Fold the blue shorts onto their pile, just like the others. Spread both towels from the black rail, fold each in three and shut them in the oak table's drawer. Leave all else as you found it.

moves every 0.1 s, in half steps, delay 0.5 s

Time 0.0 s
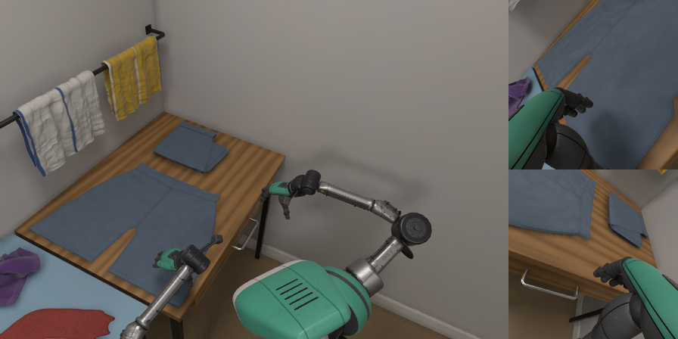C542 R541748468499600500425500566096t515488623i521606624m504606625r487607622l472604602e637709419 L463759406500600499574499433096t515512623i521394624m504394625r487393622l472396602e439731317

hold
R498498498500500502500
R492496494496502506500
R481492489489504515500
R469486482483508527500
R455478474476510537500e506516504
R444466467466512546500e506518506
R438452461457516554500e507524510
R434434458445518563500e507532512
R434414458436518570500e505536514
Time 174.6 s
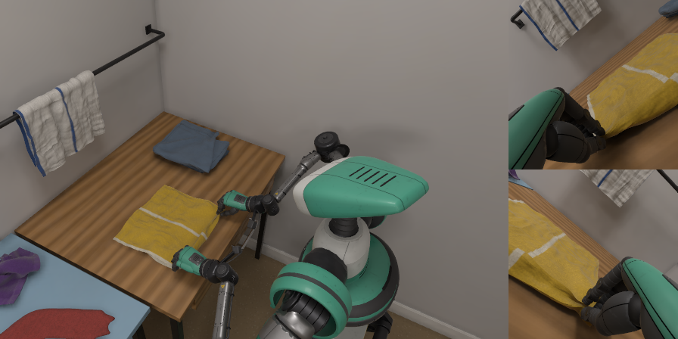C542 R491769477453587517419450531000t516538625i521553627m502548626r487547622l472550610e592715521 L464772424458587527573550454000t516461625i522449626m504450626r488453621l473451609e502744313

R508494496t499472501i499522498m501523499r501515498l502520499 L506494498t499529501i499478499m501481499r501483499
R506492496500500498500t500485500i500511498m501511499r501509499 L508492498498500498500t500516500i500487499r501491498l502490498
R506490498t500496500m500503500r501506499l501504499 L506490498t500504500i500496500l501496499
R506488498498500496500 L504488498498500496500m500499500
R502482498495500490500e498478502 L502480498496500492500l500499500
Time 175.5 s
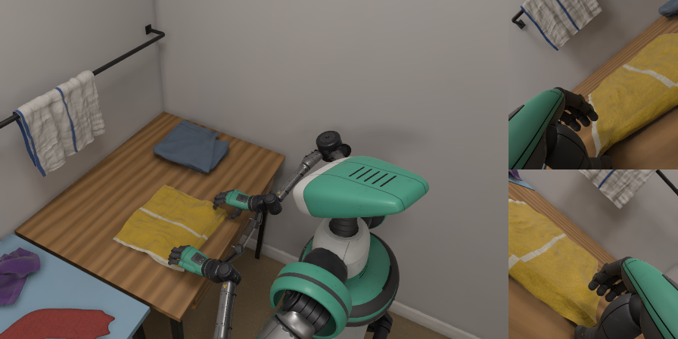C542 R493767477454587517418451530051t515514624i521580625m504580625r488578622l472581610e594715521 L466770422458587526574549454050t515486625i521421626m504421625r487421622l472419609e502744312

R480464509491500478500 L483464511489500483500
R477462511493500478500 L477464511489500483500
R474464509493500480500 L475464511489500481500
R474464509491500480500e473468491 L477462511489500481500
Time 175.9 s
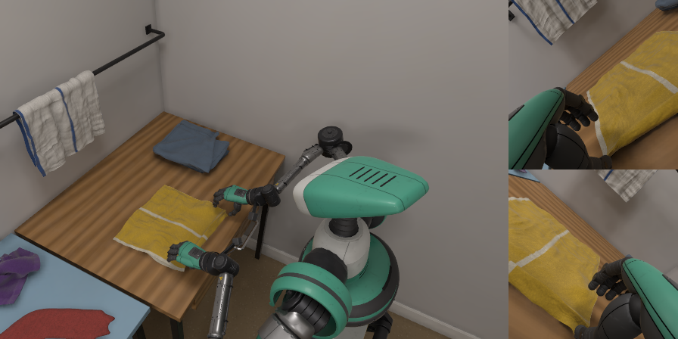C542 R493762476465593513413462532051t515514624i521580625m504579625r488580622l472582609e593710521 L466765422468593520578538451050t515486625i521421626m504421625r487420621l472418609e499742314

R478466509491500480500e475470491 L479464511489500485500
R488478505495500488500e486482495 L488478507493500490500
R496492502 L496492502
hold
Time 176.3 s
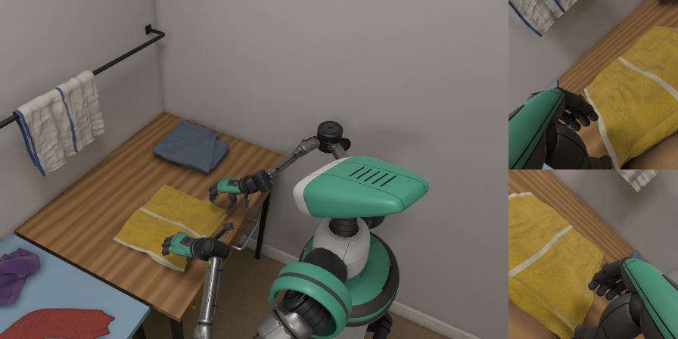C542 R490755478479597508408478533051t515514624i521580625m504579625r488580622l472582609e590703521 L463758424481597512583522448050t515486625i521421626m504421625r487420621l472418609e493741321

hold
hold
hold
hold
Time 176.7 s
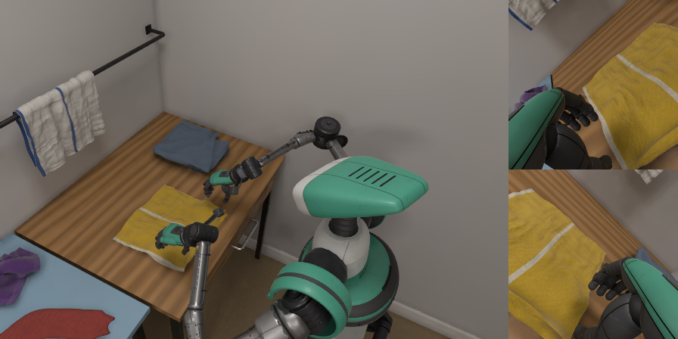C542 R486750479490599504406489534051t515514624i521580625m504579625r488580622l472582609e586698519 L459753426491599506584511447050t515486625i521421626m504421625r487420621l472418609e488739330

L498502498
hold
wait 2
R475510513498500496500t500496500i500504500m500504500r500504500l500504500 L475508515496498496500t500504500i500496500m500496500r500496500l500497500
R447520527496500492500 L452516531493498490500
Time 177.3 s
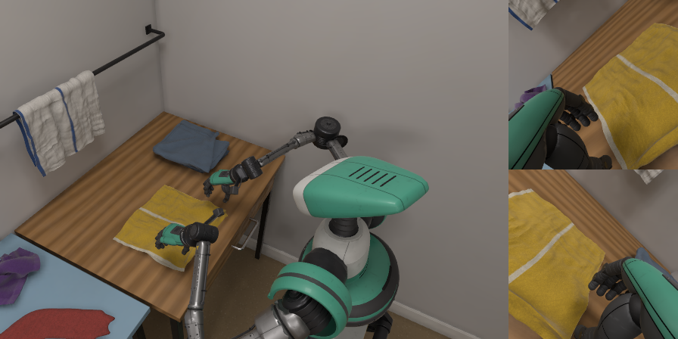C542 R486750480490599504407489534051t515514624i521580625m504579625r488580622l472582609e586698519 L459753425491599506584511447050t515486625i521421626m504421625r487420621l472418609e488739330

R436526532495500490500 L440520537493498488500l500497500e483496551
R438526531496500492500 L440522535493498490500
R449526525498500496500 L449524529496498494500
R463530518500500498500e467508486 L461530522498498496500
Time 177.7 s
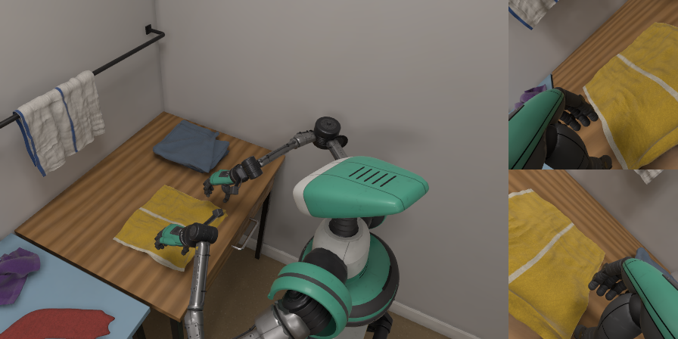C542 R486750480490599504407489534051t515514624i521580625m504579625r488580622l472582609e586698519 L459753425491599506584511447050t515486625i521421626m504421625r487420621l472418609e488739330

R469534516 L465532520498498498500
R469530516500502500500 L467532518500498498500
R481520511 L481520511
R494506504500500500500 L494506504500500500500
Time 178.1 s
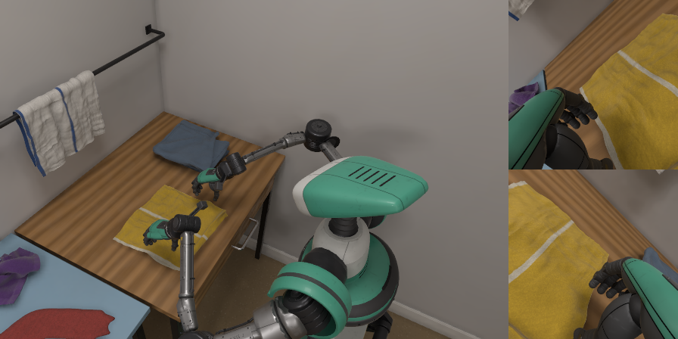C542 R474755486497600501406497534058t515510624i521583625m504583625r488583622l472586609e576700516 L447757432498600500586502448057t515489625i521417626m504417625r487417621l472414609e485739340

hold
hold
hold
hold
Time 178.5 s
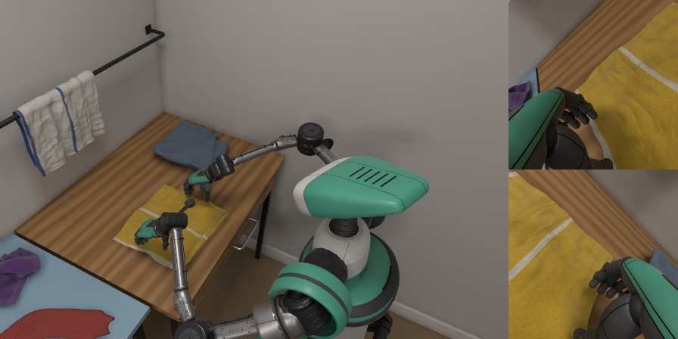C542 R466761489498600500406498535058t515510624i521583625m504583625r488583622l472586609e570702514 L440764437502600499586498450057t515489625i521417626m504417625r487416621l472414609e484740347

R496516498 L498516500
R496530498 L498530502
R496538498 L498538504502498500500
R494534500502500500500 L498534504
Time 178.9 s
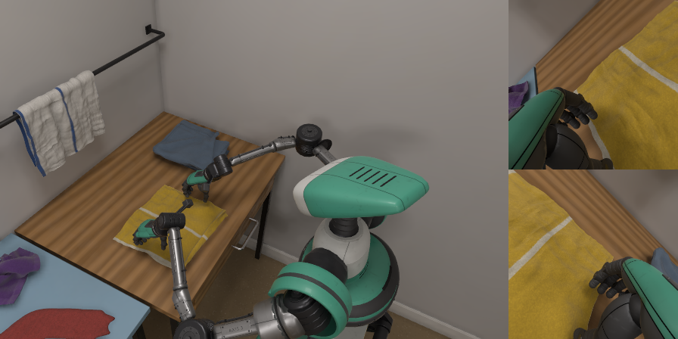C542 R466762490498600500406498535058t515510624i521583625m504583625r488583622l472586609e569703513 L439765437502600499586498449057t515489625i521417626m504417625r487416621l472414609e484740347

R496522500 L500522502
hold
hold
R502498500
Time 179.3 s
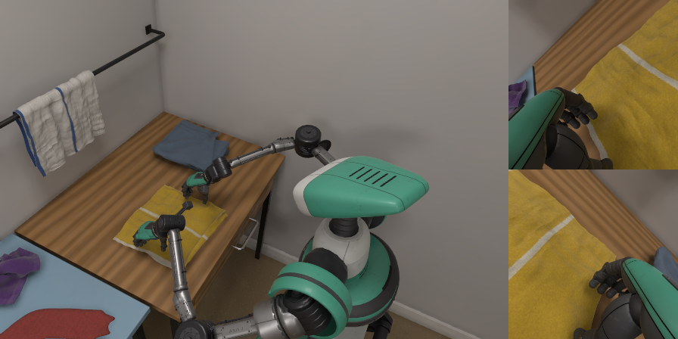C542 R465766489498600500406498535058t515510624i521583625m504583625r488583622l472586609e569705513 L439768437502600499586498450057t515489625i521417626m504417625r487416621l472414609e485741347

hold
hold
R500500500 L500500500
R500504500 L500504500
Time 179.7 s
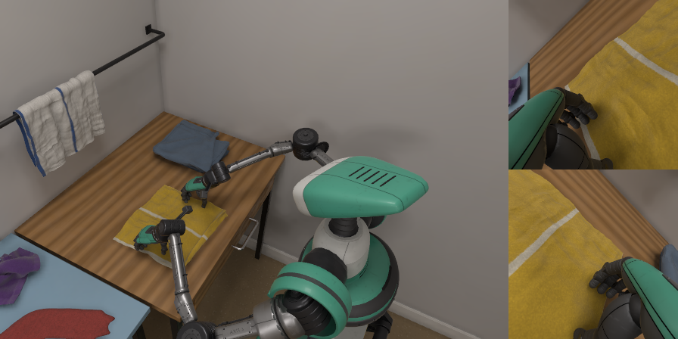C542 R464771489499600501406498535058t515510624i521583625m504583625r488583622l472586609e567707512 L438773438502600499587498450057t515489625i521417626m504417625r487416621l472414609e486743347

R500506500 L500506500
R500508500 L500508500
R502508500 L500508500
R502508500 L502508498
R502506500 L502506498
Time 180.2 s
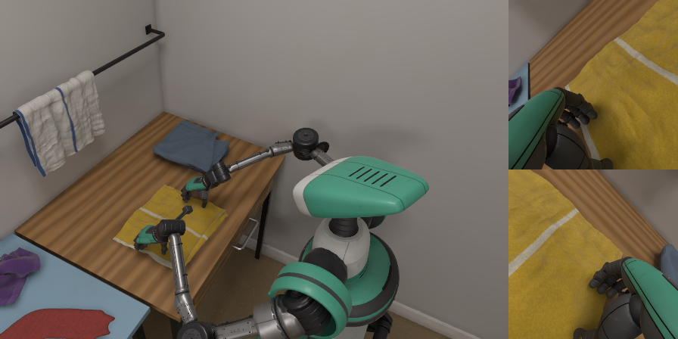C542 R464771489498600501406498535058t515510624i521583625m504583625r488583622l472586609e567707512 L438773438502600500587498450057t515489625i521417626m504417625r487416621l472414609e486743347

R500506500 L500506500
R500508500 L500508500
R500510500 L500510500
hold
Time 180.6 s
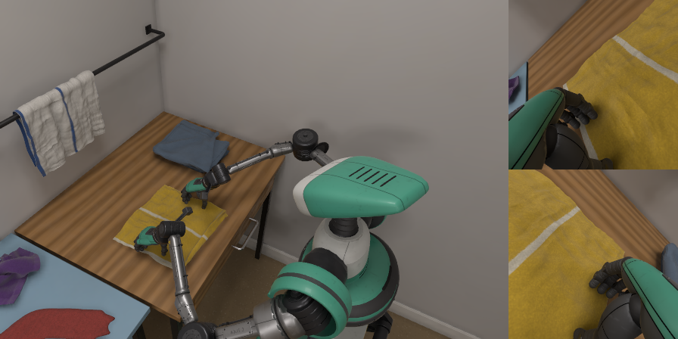C542 R464772489498600501406498535058t515510624i521583625m504583625r488583622l472586609e567708512 L438775438502600500587498450057t515489625i521417626m504417625r487416621l472414609e486743347

L500510500
Li500499499
Ri499500501 Lt500501499m499499500
hold
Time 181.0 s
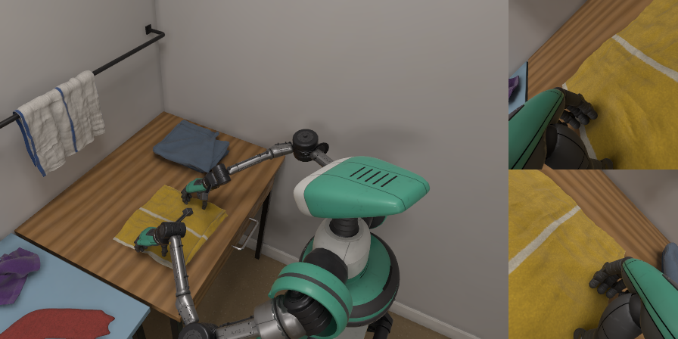C542 R464773489498600501406498535058t515510624i521583625m504583625r488583622l472586609e567708512 L438776438501600500587499450057t515489625i521417626m504417625r487416621l472414609e487744347

Rm501501501
Li500500501m500499501
hold
Rt501504500i500497500m500496500r500496500l500497500 Lt500495501i500505501m500503501r500504500l500504500
Rt501505500i500496500m500495500r500495500l500495500 Lt500494501i500505500m500505501r500505500l500505500
R500510500498500496500m500495500r500495500 L500510500498500498500m500505500r500505500l500505500
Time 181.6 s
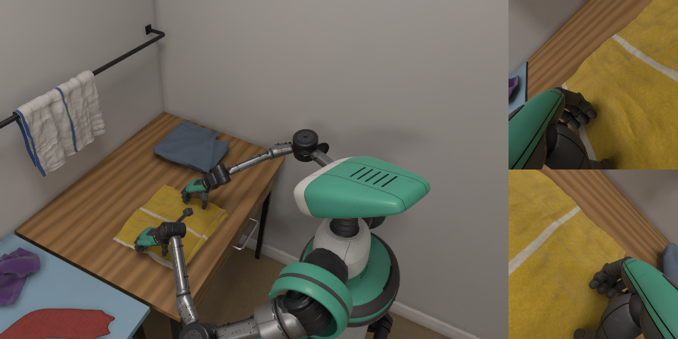C542 R464773489498600501406498535058t515510624i521583626m504583625r488583622l472586609e567708512 L438776438501600500587499450058t515490624i521416625m504417625r487416621l472414609e487744347

Rt500505500i500496500m500495500r500495500l500496500 L500512500i500505500m500505500r500505500l500505500
R502510500500500496500t500505500i501495500m500495500r500495500l500496500 Lt500496500i500505500m500505500r500505500l500505500
R502510500500500496500t500504500m500494500r500495500l500496500 Li500506500m500505500r500505500l500505500
Rt500504500i500495500m500494500r500495500l500496500 L500510498498500498500t501495500i500506500m500505500r500505500l500505500
Rt500504500i500494500m500494500r500495500l500496500 Lt501495500i500506500m500505500r500505500l500505500
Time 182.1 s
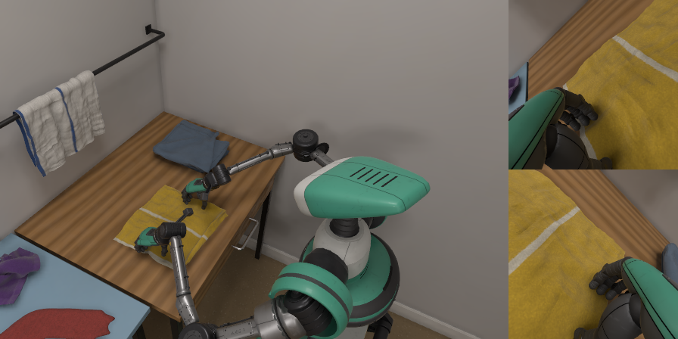C542 R464773489498600501406498535054t515512624i520582626m504580626r488579622l472582609e567708512 L438776438501600500587499450052t515487625i521420626m504420625r487420621l472419609e487744347

Rt500504500m500494500r500495500l500495500 Lt501495500i500506500m500505500r500505500l500505500
Rt500504500i500494500m500494500r500495500l500495500 L500510500t500494500i500506500m500505500r500505500l501505500
R502510500t500505500i500494500m500494500r500495500l500495500 Lt500494500i500507500m500505500r500505500l501505500
Rt500505500i500493500m500494500r500495500l500495500 Lt500494500i500507500m500505500r500505500l500505500
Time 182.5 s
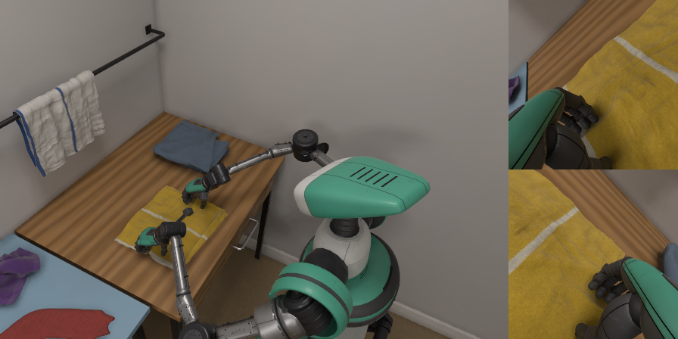C542 R464773489499600501406498535045t515517624i521580626m504574626r488573622l472577609e567708512 L438776438501600500587499450046t514486625i521425626m504426625r487427622l472425609e487744347

Rt500505500i500493500m499494500r500495500l500495500 Lt500493499i500507499m500505500r500505500l500505500
Rt500505500i500493500m499494500r500495500l500494500 Lt500493499i500507499m500505500r500505500l500505500
Rt500506499i500493499m500493499r500495500l500494500 Lt501493500i500506500m500505500r500505500l500505500
Rt500506499i500493499m500493499r500495500l501494500 Lm500505500r500505500l500505500
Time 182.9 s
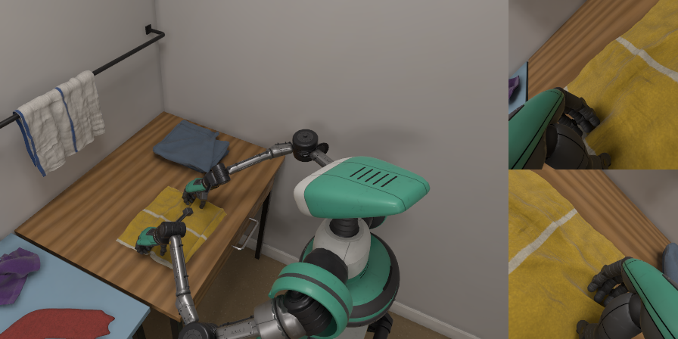C542 R464773489498600501406498535036t515521624i521576626m504567626r488567622l472571609e567708512 L438776438501600499587499450035t515482625i521431626m504432625r487433622l472432609e487744347

Rt500506500i500494500m500494500r500494500l501494500 Lt501494500i500506500m500505500r500505500l500505500
Ri500496500m500495500r500494500l500494500 Lt500492500i500507500m500505500r500505500l500505500
Rt500505500i500495500m500494500r500494500l500494500 Lt500492499i500507499m500505500r500505500l500505500
Rt500507500i500494500m500493500r500494500l500494500 Lt500491499i500509499m500505500r500505500l500505500
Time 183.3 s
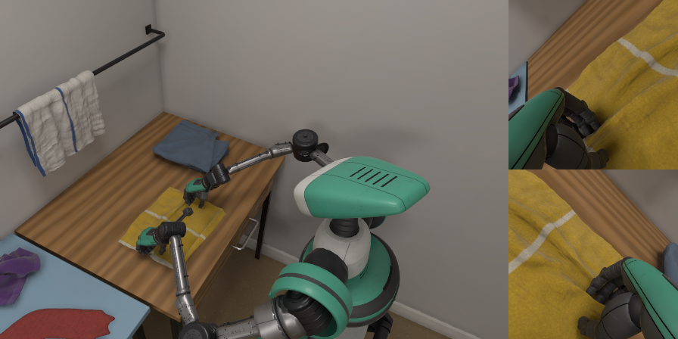C542 R464773489499600500406499535024t515525625i521569626m504560626r488560622l472564609e567708512 L438776438501600499587498450023t514476624i521439625m504438625r487440622l472438609e487744347

Rt500508499m500494499r500495500l500494500 Lt501496499i500508498m500506499r500505500l500506500
Rt499503499i500494500 Li500507498m500506499r500505500
Ri500494500 Lt501495499m500504500
Ri500493499 Lt502481495i499509497m501503498
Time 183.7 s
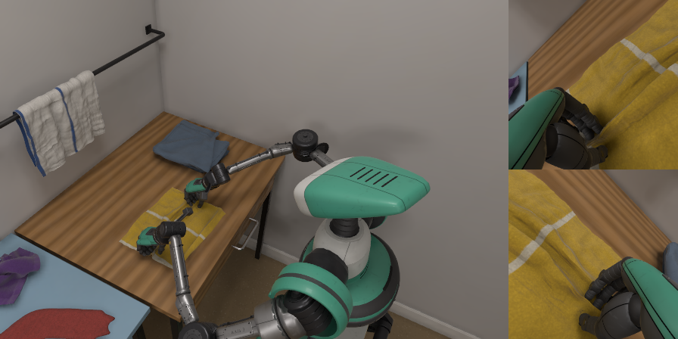C542 R464773489499600500406499535013t515529625i521562625m504553626r488553622l472556610e567708512 L438776438501600499587498450013t515472625i521443627m504444626r487446622l472445609e487744347

Ri500492498 Lt504468488i498516493m501506496
Ri500493498 Lt505460482i498520490m501509494
Rt500505499i500497499
Rt501519495i499493497m501495498 Lt503465483
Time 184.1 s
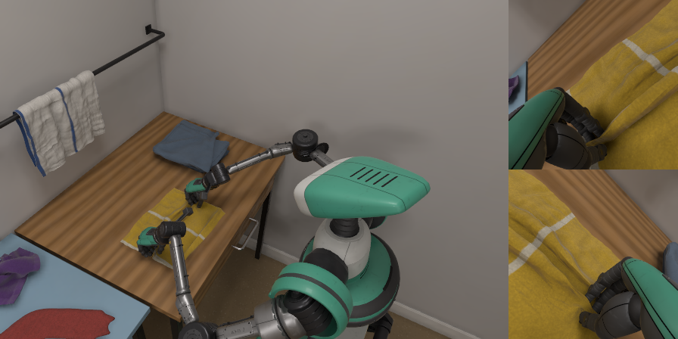C542 R464773489499600500406499535006t516531625i521557626m503548626r488547622l472549610e567708512 L438776438502600499587498450007t514471625i521449626m504450626r487452622l472451609e487744347

Rt503531488i499486494m501492496
Rt504537483i498482491m501490494 Li498520490m500510495
hold
Ri495483492
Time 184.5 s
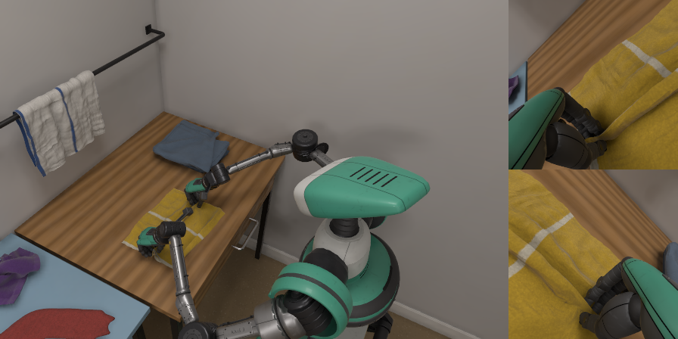C542 R464773489499600500406499535003t516531625i521550625m504547626r488547622l472549610e567708512 L438776438502600499587498450000t516465624i522450625m505450625r487453622l472451609e487744347

Ri496482491 L500508498500500498500t503465483
hold
R500508502
R500500500 L498500498i497521490
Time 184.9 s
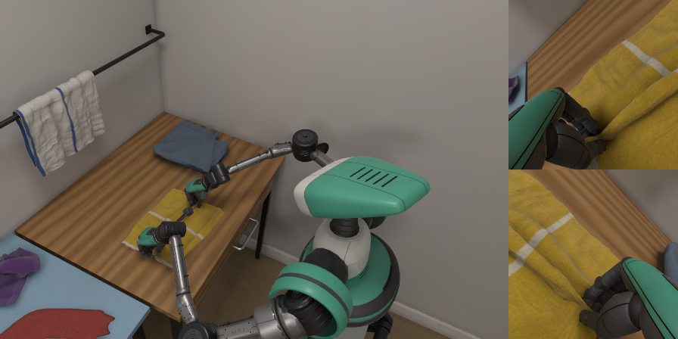C542 R464773489499600500406499535000t517534625i524550625m506548626r488547622l472549610e567708512 L438776438501600499587498450000t516465624i521450625m504450625r487453622l472451609e487744347

R502488502 L498488498500500502500
R500476502498500498500 L498478498
R500470502 L500470498500502502500m502511495
R502460502500500502500 L502460498500502502500
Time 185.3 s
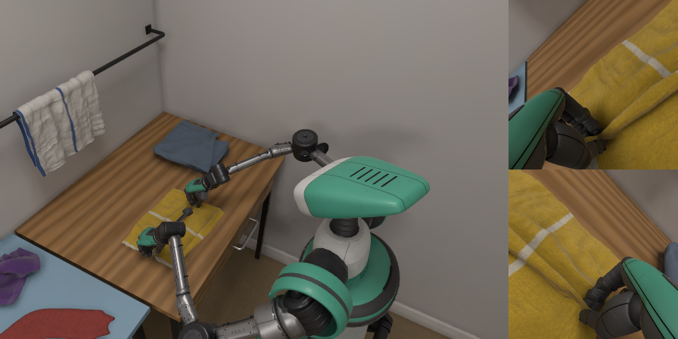C542 R464773489499600500406499535000t517534625i522550625m508547625r488547622l472549610e567708512 L439776438502600499587498450000t516464624i522450626m503449625r487453622l472451609e487744347

R502448500 L502448498502500504500
R502442500502498504500 L502442498502500504500t503464483m497510495
R502442498502498504500e508472504 L502442498502500504500
R500442500502500504500e506474502 L502444500502500504500
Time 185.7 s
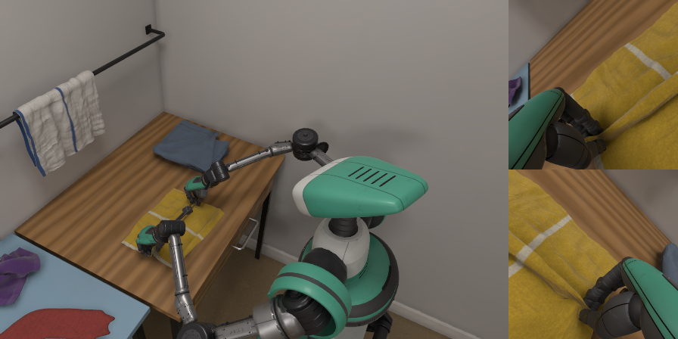C542 R464770490500600500406501535000t517534625i522550625m508548625r488547622l472549610e567707512 L438773438501600499587499450000t516465624i521450626m504450625r487453622l472451609e486743347

R500442500500500504500e508476502 L502442498502500504500t503464482i497522489m501511494
R502438500500500506500 L504436500502500506500
R504430498502500506500 L504432498502500506500
R504428498502500506500 L506428498504500506500
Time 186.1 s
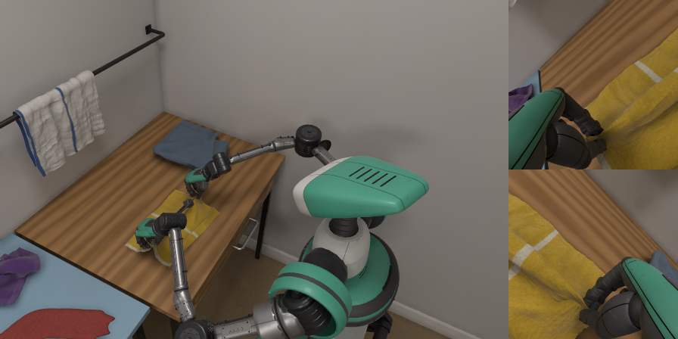C542 R464759490498600501406498534000t517534625i522550625m508548625r488547622l472549610e569704513 L438762438499600501586502449000t517464624i521449626m505450626r487453622l472451609e485740347

R504426498502500508500 L504426498504500506500
R504426498502500508500e510468499 L504426498504500506500
R504428498502500508500 L504428498504500506500e488470507
R502452498 L504452498502500506500
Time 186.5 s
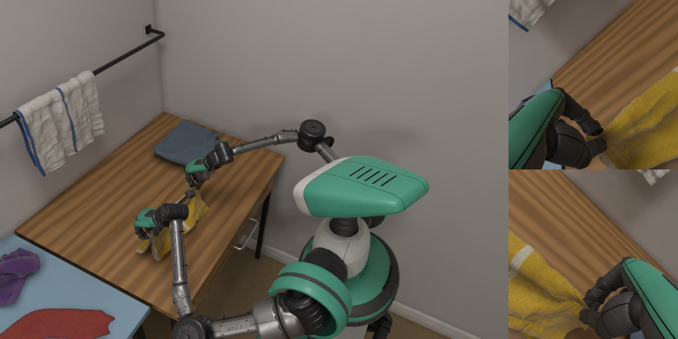C542 R465745490494600502406494534000t517534625i522550625m508548625r488547622l472549610e571698514 L439749437495600503586506450000t517464625i522450626m509450626r487453622l472451609e483736348

R502480498 L502480498
L500498500
hold
hold
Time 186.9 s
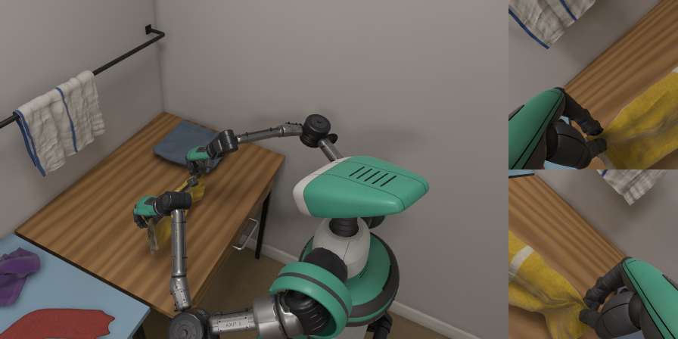C542 R465730489489599504407488534000t517534625i522550625m508548625r488547622l472549610e573693514 L439733437490599506586512450000t517464625i522450626m508450626r487453622l472451609e481731349

hold
hold
R500500500
hold
